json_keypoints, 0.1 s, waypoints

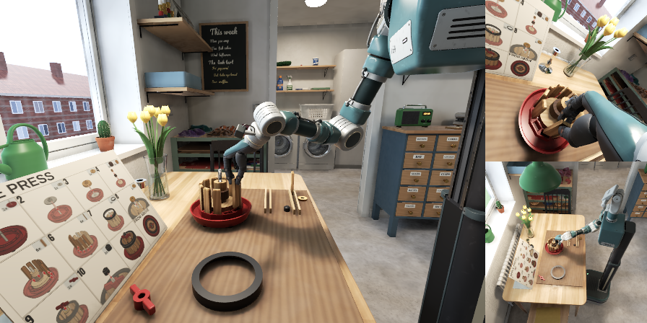R 495 -37 905, 4 0 -100, 94 -35 4, 4, tips 14 36 124, 25 54 126, 5 56 125, -10 43 56, -22 42 51. Base. Camera 254 612 1136, 31 -92 -24, -95 -31 -1
{"arm": {"points": [489.9, -36.1, 1024.8, 483.5, -32.4, 904.4, 506.0, -40.8, 905.4], "thumb": [14.4, 36.1, 124.2], "index": [24.8, 54.0, 125.7], "middle": [5.1, 56.3, 125.1], "ring": [-10.0, 42.6, 56.2], "little": [-21.8, 41.8, 51.2]}, "base": [0.0, 0.0, 0.000]}

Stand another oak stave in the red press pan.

{"arm": {"points": [489.9, -36.8, 1006.0, 485.7, -33.3, 885.7, 504.3, -40.5, 886.5], "thumb": [18.6, 64.3, 112.2], "index": [20.6, 39.0, 119.9], "middle": [5.0, 43.7, 118.9], "ring": [-9.5, 41.4, 57.3], "little": [-21.2, 41.0, 51.8]}, "base": [0.0, -0.1, 0.001]}
